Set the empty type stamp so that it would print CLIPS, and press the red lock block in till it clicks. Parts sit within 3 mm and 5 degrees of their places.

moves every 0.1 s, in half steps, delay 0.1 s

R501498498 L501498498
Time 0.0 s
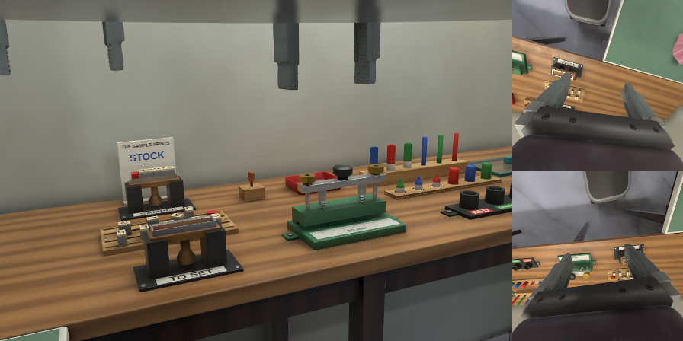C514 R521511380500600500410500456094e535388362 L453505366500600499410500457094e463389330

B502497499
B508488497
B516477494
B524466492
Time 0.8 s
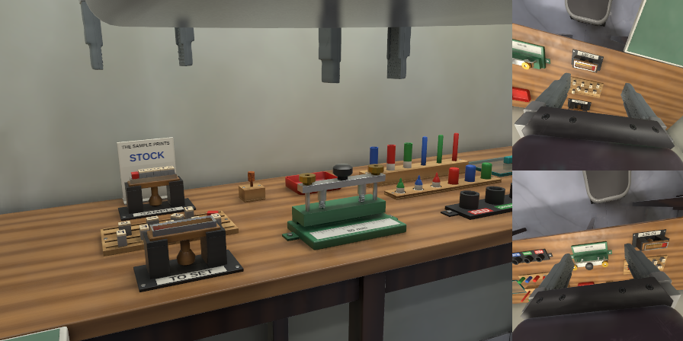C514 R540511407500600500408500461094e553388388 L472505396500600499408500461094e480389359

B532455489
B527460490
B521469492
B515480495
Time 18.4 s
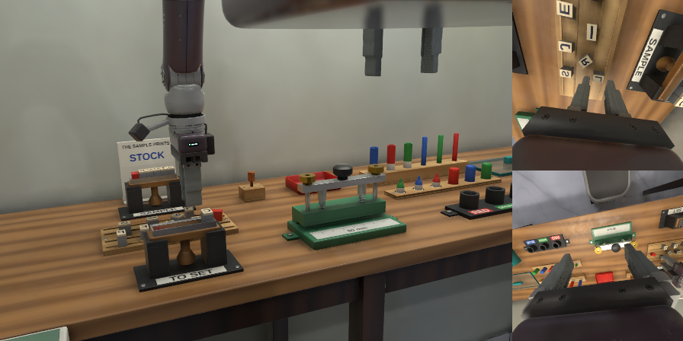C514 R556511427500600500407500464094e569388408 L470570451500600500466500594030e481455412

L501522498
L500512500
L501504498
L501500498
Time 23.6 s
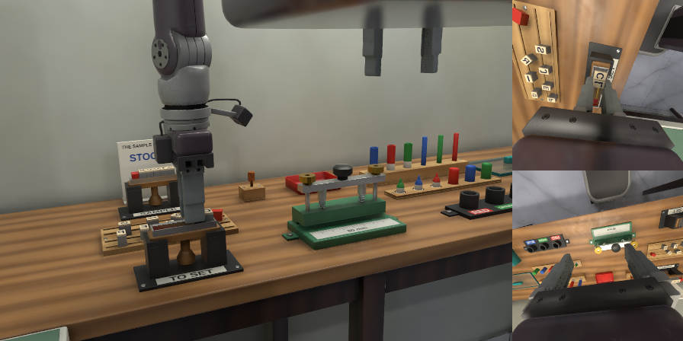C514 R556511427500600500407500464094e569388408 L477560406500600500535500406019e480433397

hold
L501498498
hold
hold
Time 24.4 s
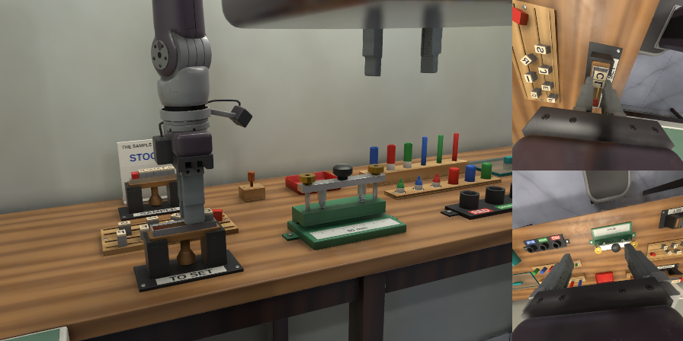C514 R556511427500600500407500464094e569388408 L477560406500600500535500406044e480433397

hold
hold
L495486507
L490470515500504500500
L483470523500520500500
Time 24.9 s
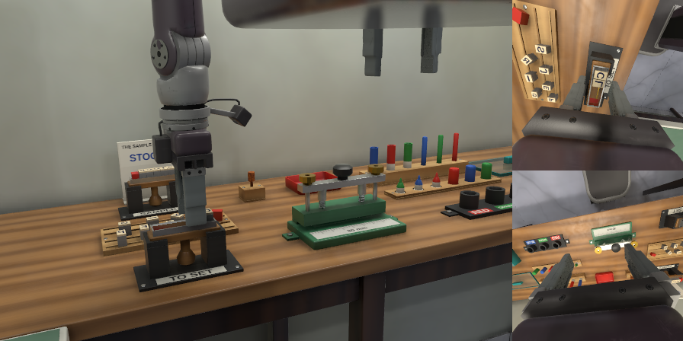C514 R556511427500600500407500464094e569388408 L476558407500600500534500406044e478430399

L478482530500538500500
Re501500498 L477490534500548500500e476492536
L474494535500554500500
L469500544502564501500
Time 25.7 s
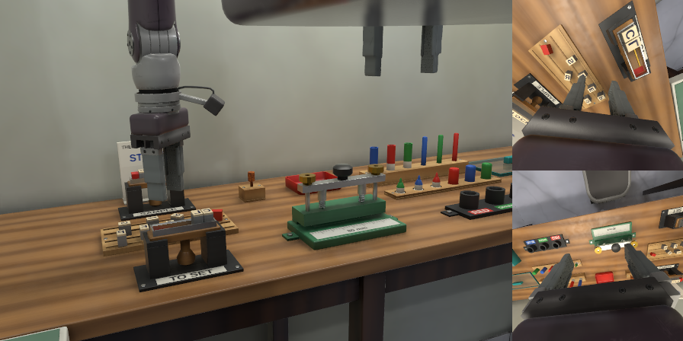C514 R556511427500600500407500464094e569388408 L462557426500600500450500414044e470434406

L461534552502592501500
Re500500500 L473536537502572501500e488552510
L485534522502542501500
L495524509502518501500
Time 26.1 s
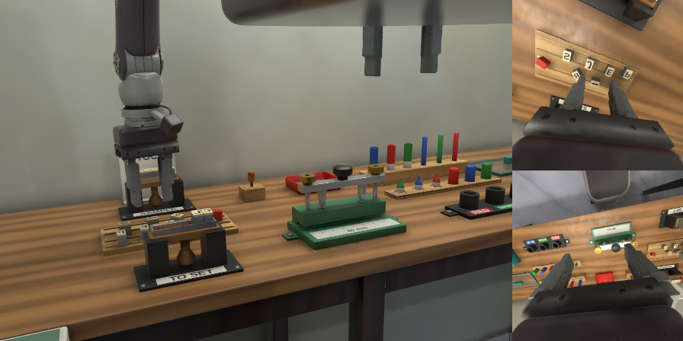C514 R556511427500600500407500464094e569388408 L455565436501600499410500457044e468445408

L499508502
hold
hold
hold
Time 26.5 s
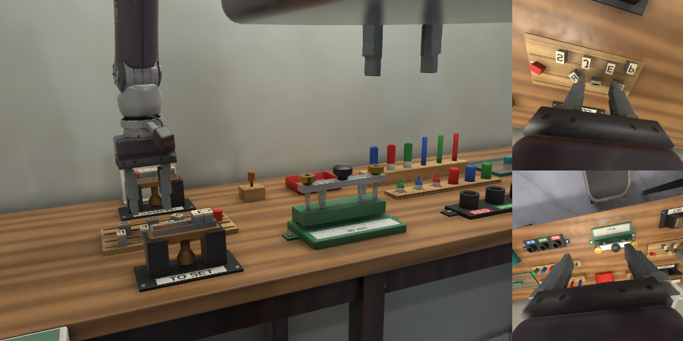C514 R556511427500600500407500464094e569388408 L454567437501600500408501461044e468447408

hold
hold
Re505504493 L503506499499500502486
L504514500
L504520500
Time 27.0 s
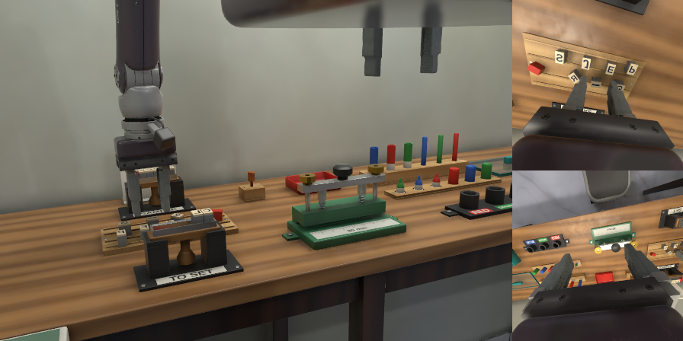C514 R556511427500600500407500464094e570388407 L455569437500600500408500461030e468449408

L502524501
L503524499
L503514499
hold
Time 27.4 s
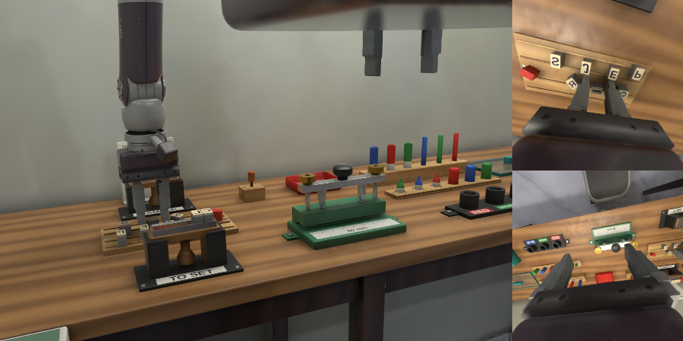C514 R556511427500600500407500464094e570388407 L455574437500600500408500461030e468454408

hold
L501498498
hold
L501498498502500501470
hold
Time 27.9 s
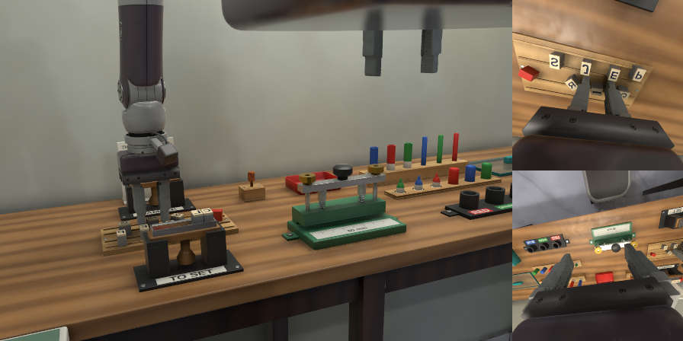C514 R556511427500600500407500464094e570388407 L455574437500600500408500461019e468454408

hold
hold
L501494498
L503474497
L505450491500504500500
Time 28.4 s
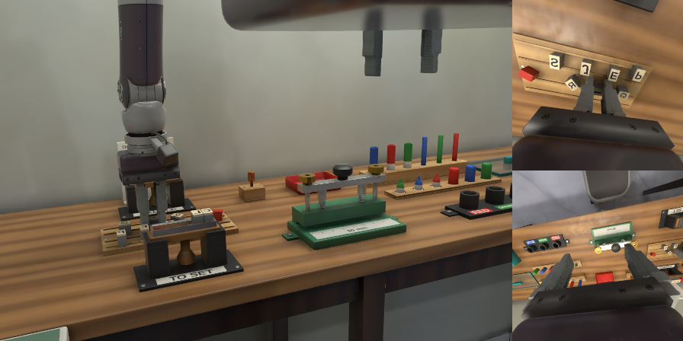C514 R556511427500600500407500464094e570388407 L455573437500600501408500461019e468451408

L518434470498532499500
L529426451497562501500
L538434433497586501500
L544450422497602501500
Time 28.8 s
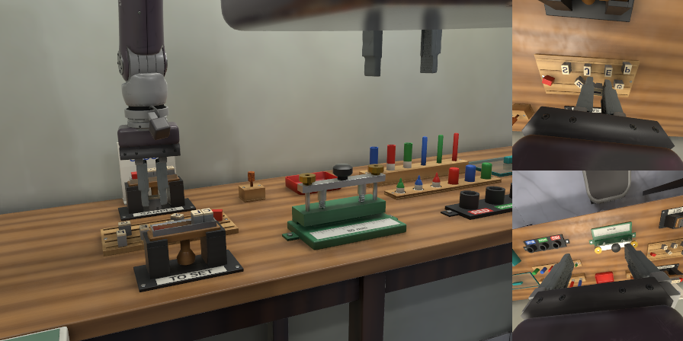C514 R556511427500600500407500464094e570388407 L459559430499600501400499492019e470433407

L545464419498608499500
L545476421498608499500
L542488428497604501500
L536498439498596499500
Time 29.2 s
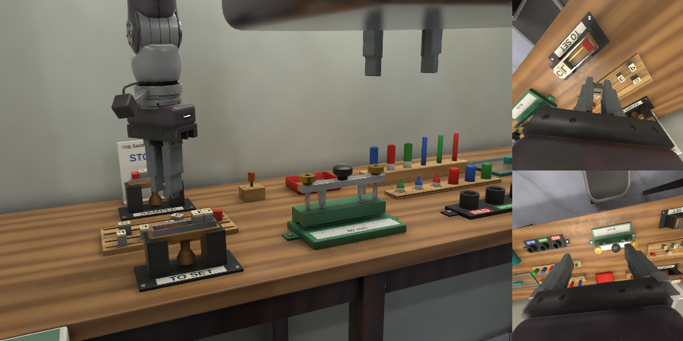C514 R556511427500600500407500464094e570388407 L468552413500600501425499566019e472424404

L526508454499572502500
L517512472499546502500
L507508486500522500500
hold
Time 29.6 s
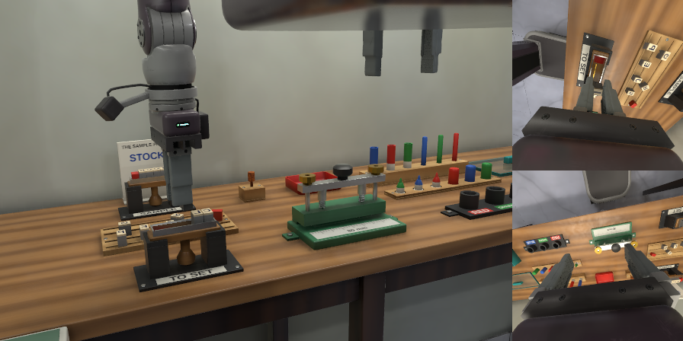C514 R556511427500600500407500464094e570388407 L473553405500600501464499593019e473426403

hold
hold
L503498499500500500500
hold
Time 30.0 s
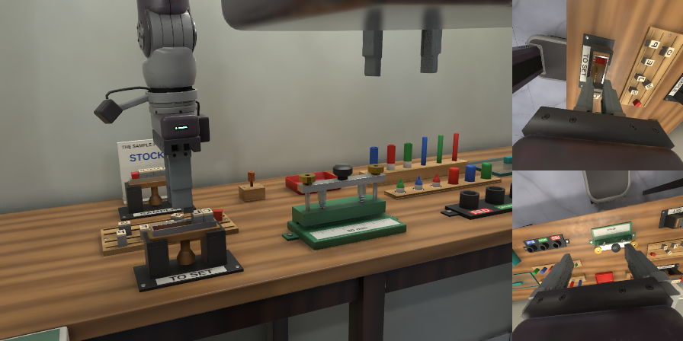C514 R556511427500600500407500464094e570388407 L473554404500600501465499594019e472426403

hold
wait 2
L499502497
L497508497497502501500
Re501500498 L499514497e496516511
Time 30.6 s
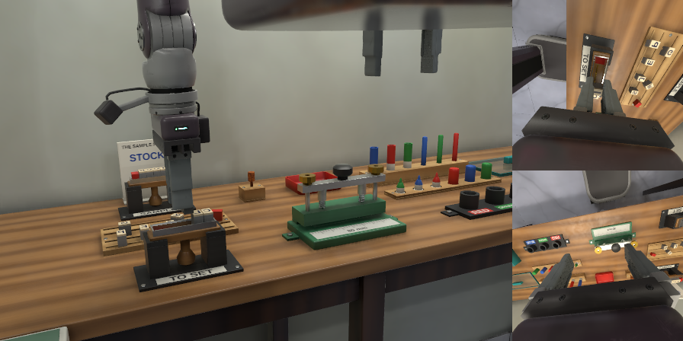C514 R556511427500600500407500464094e570388407 L473555404500600500466500594019e472427403

L501516498500500500500
L501516498
L501514498
L503510499
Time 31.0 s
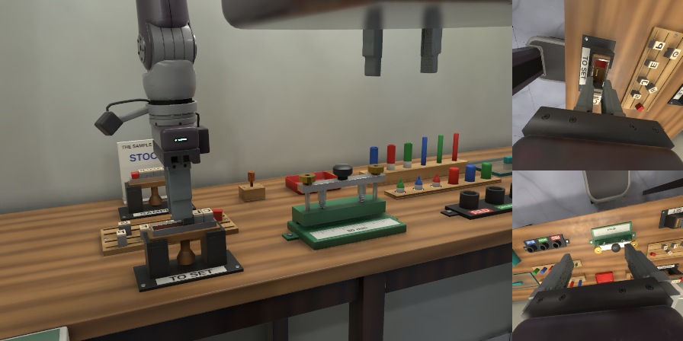C514 R556511427500600500407500464094e570388407 L472558404500600500466500594019e471431405

L504508500
L504506500
L502504501
L500502500
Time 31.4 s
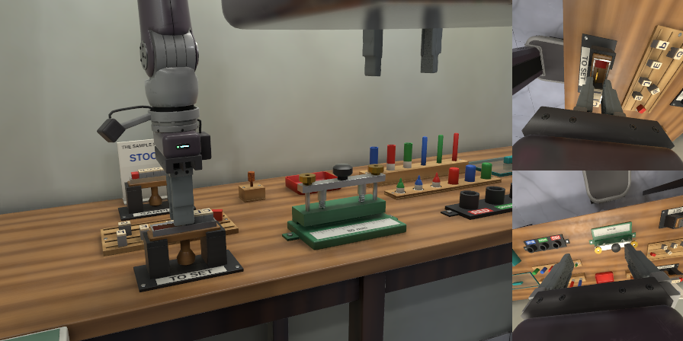C514 R556511427500600500407500464094e570388407 L473560404500600500466500594019e472433406

hold
hold
L501498498
hold
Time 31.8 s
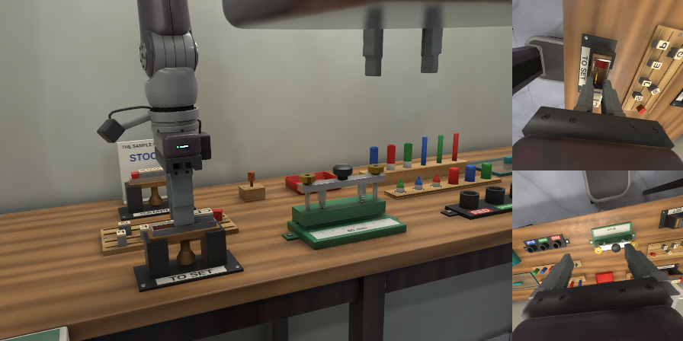C514 R556511427500600500407500464094e570389407 L473560404500600500465500594019e471433406

hold
hold
L501498498500500500525
hold
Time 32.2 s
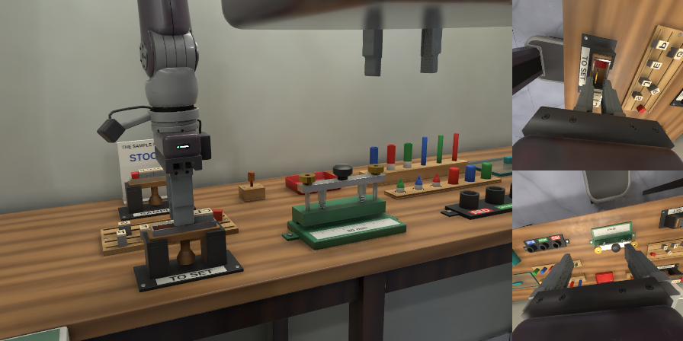C514 R556511427500600500407500464094e570388407 L473560404500600500466500594033e471432406

hold
hold
L497492501
L487476506
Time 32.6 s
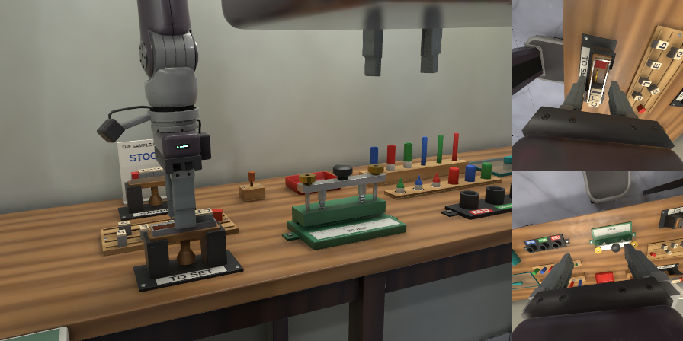C514 R556511427500600500407500464094e570388407 L473559405500600500466500594044e471432405

L468468516
L442474534
L424490544
L414506547
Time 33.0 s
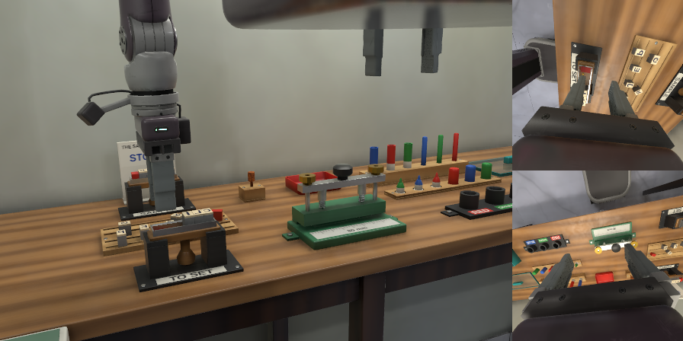C514 R556511427500600500407500464094e570388407 L461555411500600500466500594044e466428402

L416522548
L424538542
L439544533
L463542520
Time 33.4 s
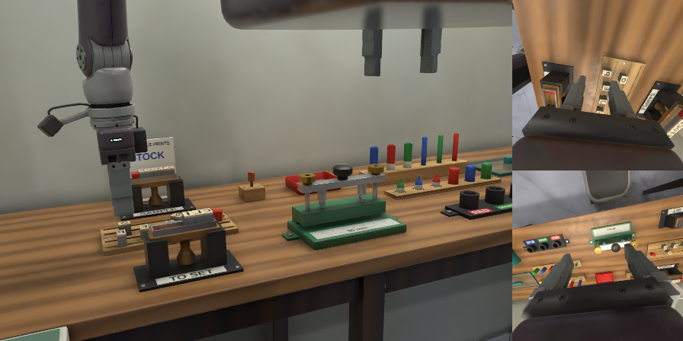C514 R556511427500600500407500464094e570388407 L445563421501600499466501594044e458439401

L484532509
L497516501
L503502499501500503500
hold
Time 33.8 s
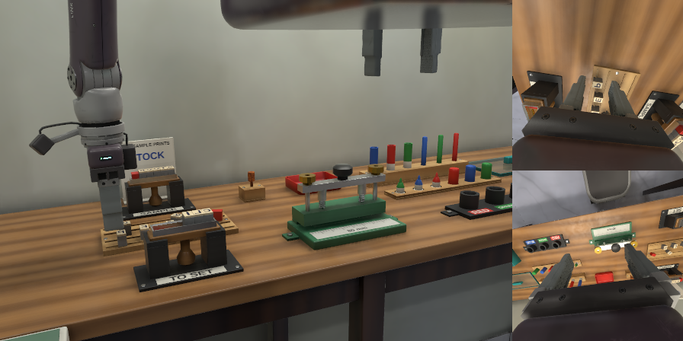C514 R556511427500600500407500464094e570388407 L442567422500600500466500594044e457444401

hold
hold
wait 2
L502506501500500500486
L502514501
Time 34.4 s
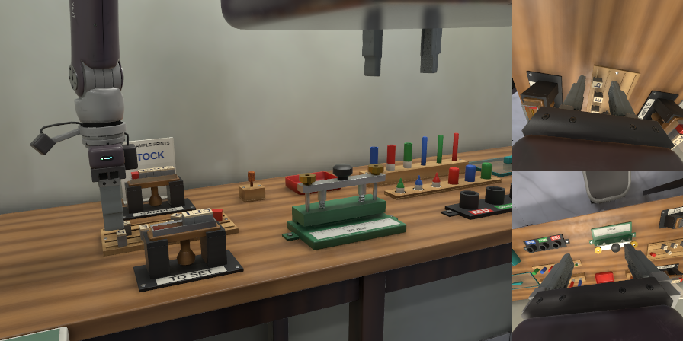C514 R556511427500600500407500464094e570388407 L442567422500600500466500594039e457445401

L502520501
L500526500
L500520500
L503512499
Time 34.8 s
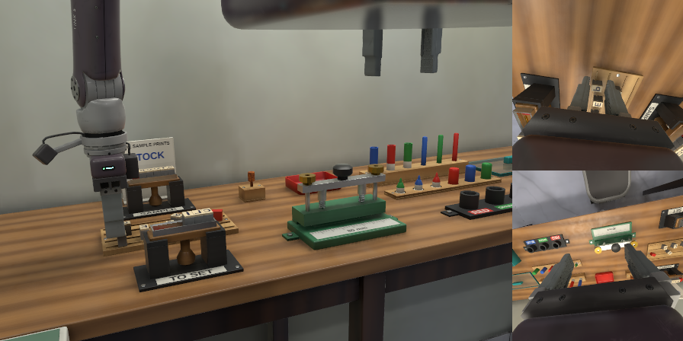C514 R556511427500600500407500464094e570388407 L442572423500600500466501594030e457450401

L503504499
hold
L501498498
hold
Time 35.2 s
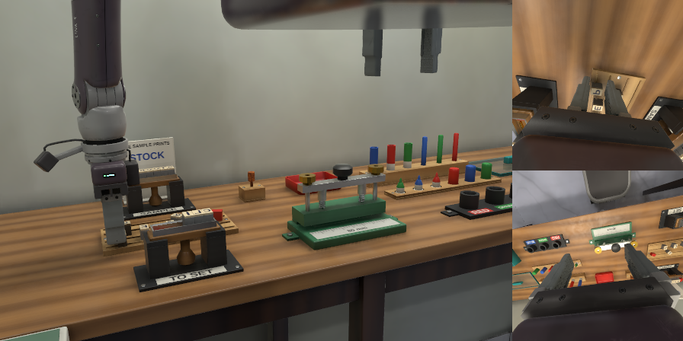C514 R556511427500600500407500464094e570388407 L442574423500600500466500594030e457451401

L501498498500500500470
hold
L503498499
hold
L503494499
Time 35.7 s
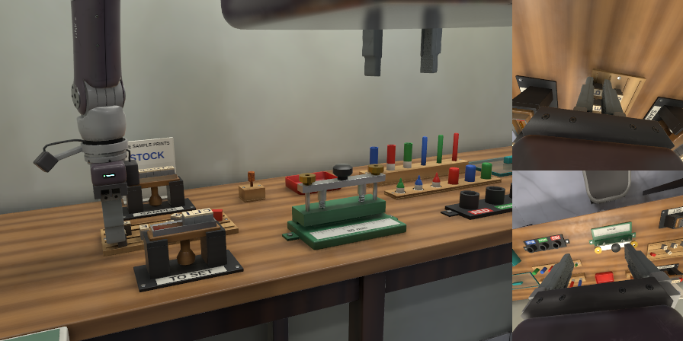C514 R556511427500600500407500464094e570388407 L442574423500600500466500594019e457451401

L503472497
L509448493
L527430480
L549422465
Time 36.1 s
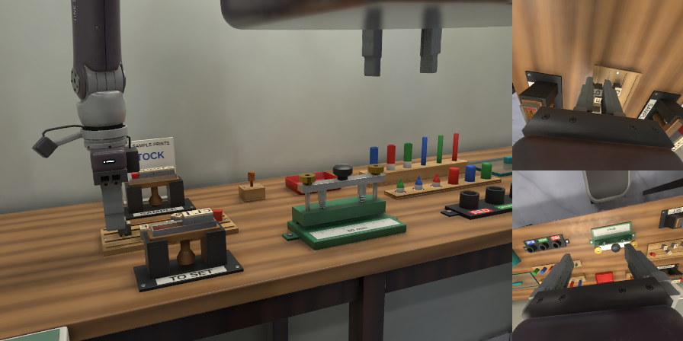C514 R556511427500600500407500464094e570388407 L445564421500600500465500594019e458441401

L567430452
L578448446
L583466444
L581482443
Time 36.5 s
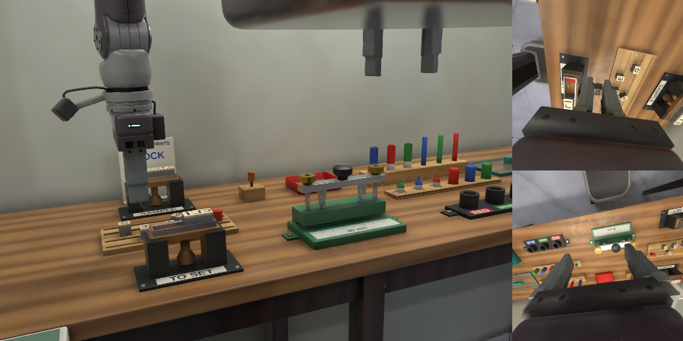C514 R556511427500600500407500464094e570388407 L460552410500600500465500594019e465425400

L562500455
L538512472500498500500
L520510486
hold
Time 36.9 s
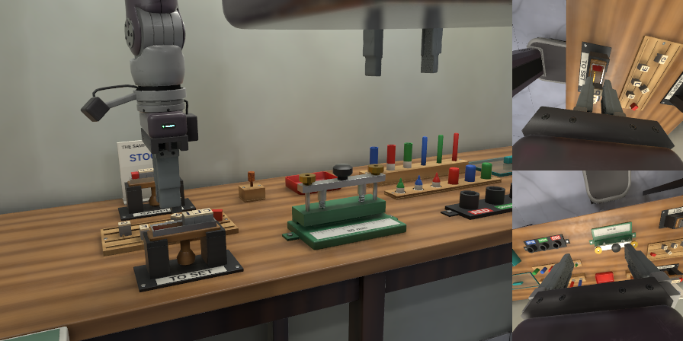C514 R556511427500600500407500464094e570389407 L469553403500600500465500594019e469426402

hold
hold
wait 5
L501500498
hold
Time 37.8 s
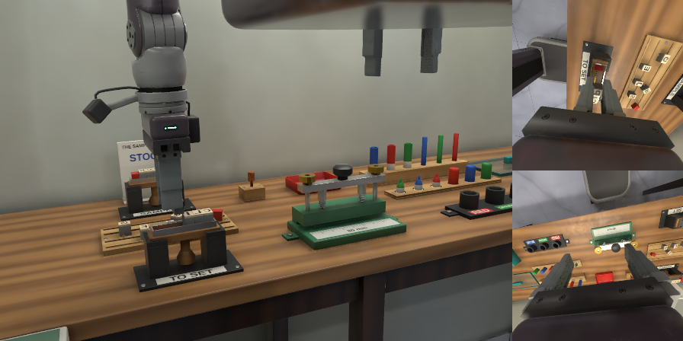C514 R556511427500600500407500464094e570388407 L470554403500600500465500594019e469426402

hold
hold
L501502498500502500500
L499506497
L499512497
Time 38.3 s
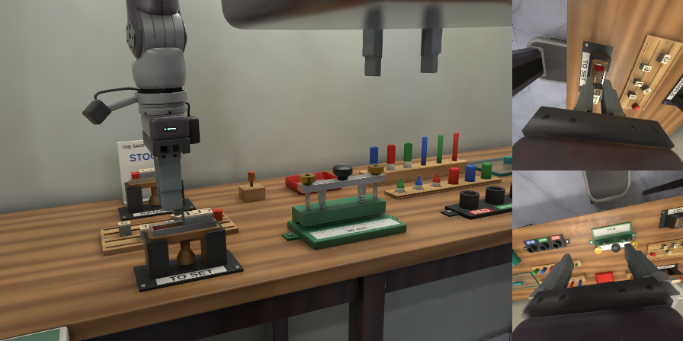C514 R556511427500600500407500464094e570388407 L469554403500600500466500594019e469427402

L501516498
L501516498500500500500
L501514498
L502510501
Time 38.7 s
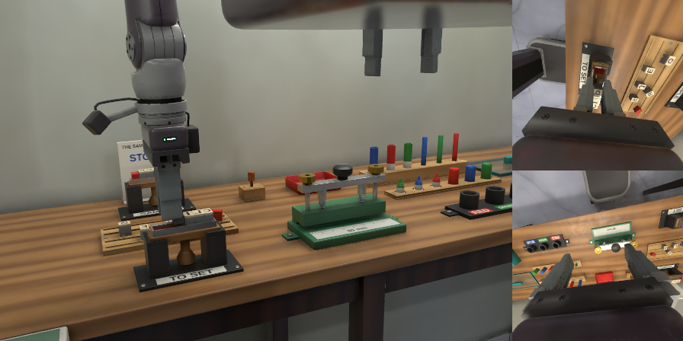C514 R556511427500600500407500464094e570388407 L469558403500600500466500594019e468431403

L504506501
L504506500
L503506499
hold
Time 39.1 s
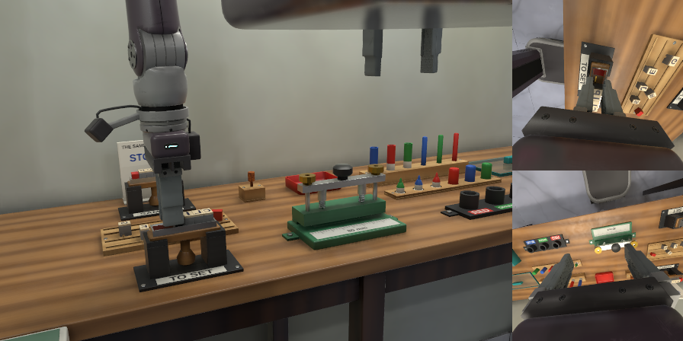C514 R556511427500600500407500464094e570388407 L470560403500600500466500594019e469432404

hold
L501498498
hold
hold
hold
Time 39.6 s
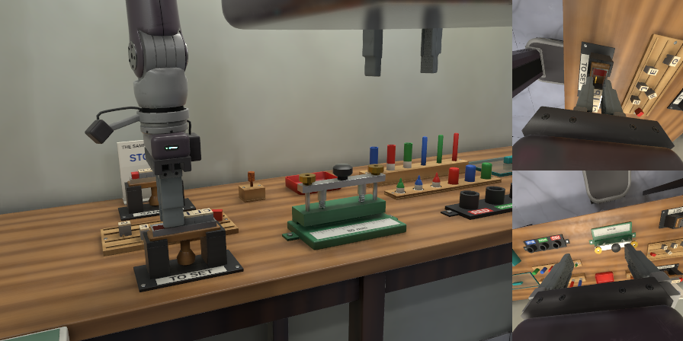C514 R556511427500600500407500464094e570389407 L470560403500600500466500594019e469432403

L503498499500500500525
hold
hold
hold
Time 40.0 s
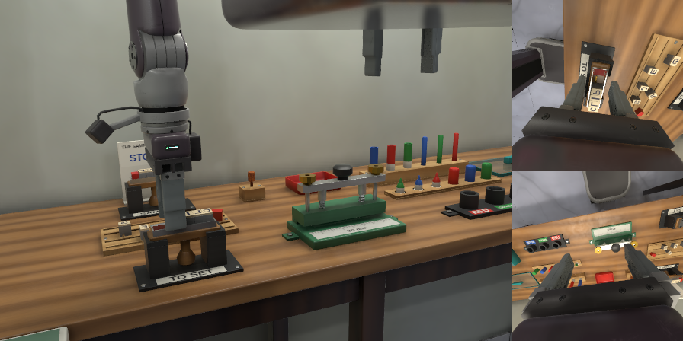C514 R556511427500600500407500464094e570388407 L470560403500600500466500594044e469432404

L501492503
L503476514
L506466534
L513474562
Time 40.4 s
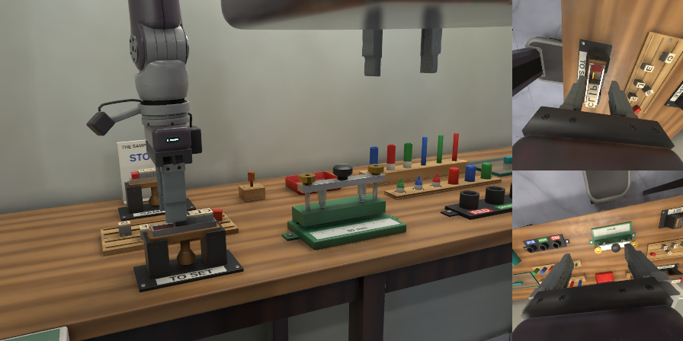C514 R556511427500600500407500464094e570388407 L470556407500600500466500594044e471428404

L516488587
L518506594
L517522592500502500500
L515538585
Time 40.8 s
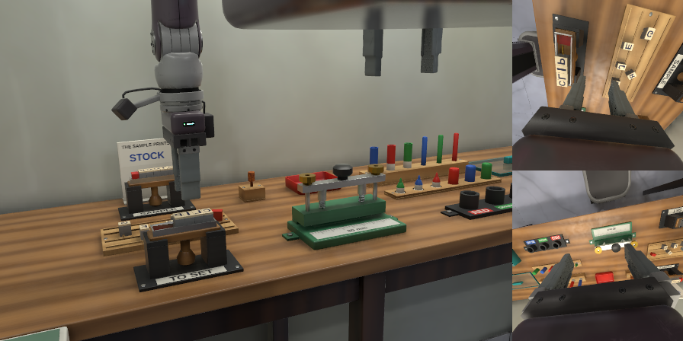C514 R556511427500600500407500464094e570388407 L474557427500600499466501594044e479432409

L515546570
L509544540
L504532517
L502516505
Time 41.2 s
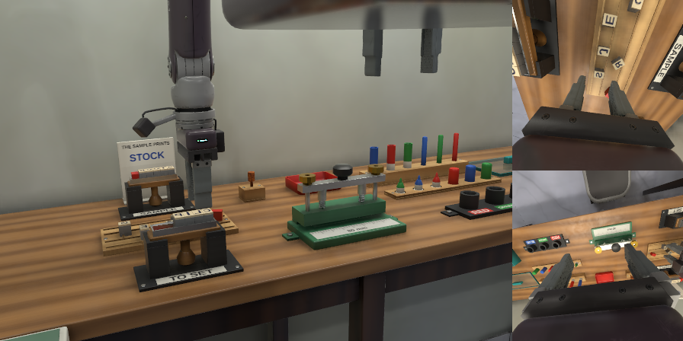C514 R556511427500600500407500464094e570388407 L476566437500600499466501594044e482443413

hold
hold
hold
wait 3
L498500495502500501486
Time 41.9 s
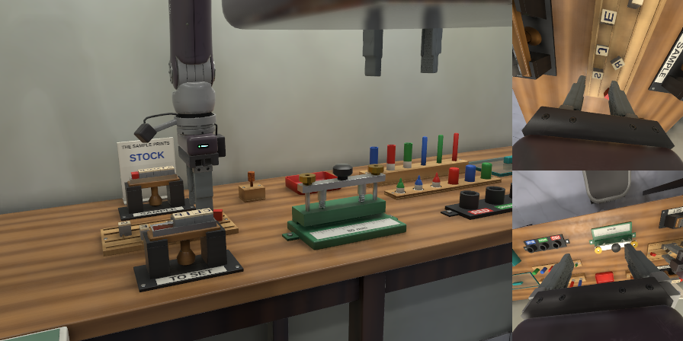C514 R556511427500600500407500464094e570388407 L476567438500600499466501594044e482444413

L495504492
L496510492
L500514496
L501518498
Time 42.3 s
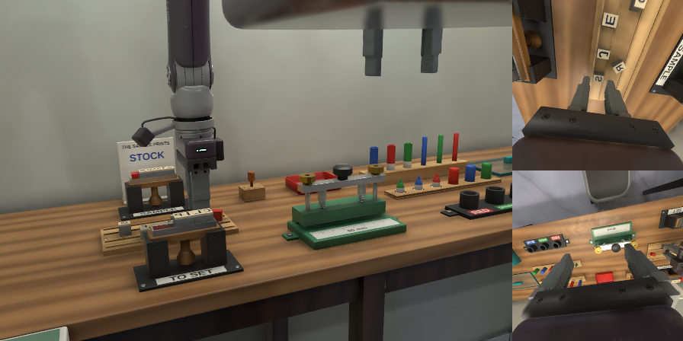C514 R556511427500600500407500464094e570388407 L475569437500600500466500594030e481446413

L501522498
L501518498
L501512498
hold
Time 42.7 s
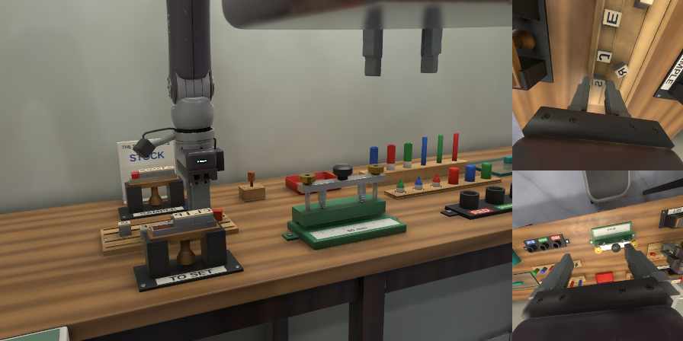C514 R556511427500600500407500464094e570388407 L475573437500600500466500594030e481450413

L503500499
hold
hold
L500498500500498500470
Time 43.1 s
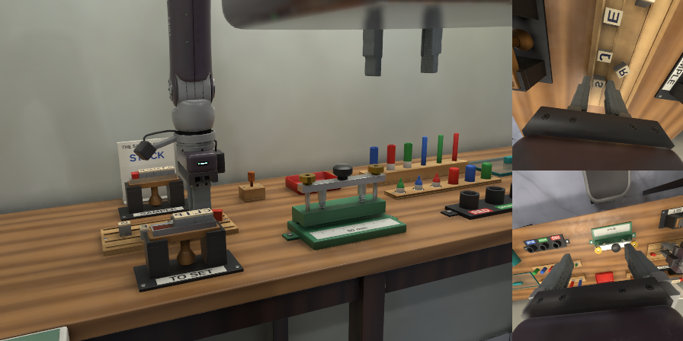C514 R556511427500600500407500464094e570388407 L475574437500600500466500594030e482450413

hold
hold
hold
L501494496
L500474496
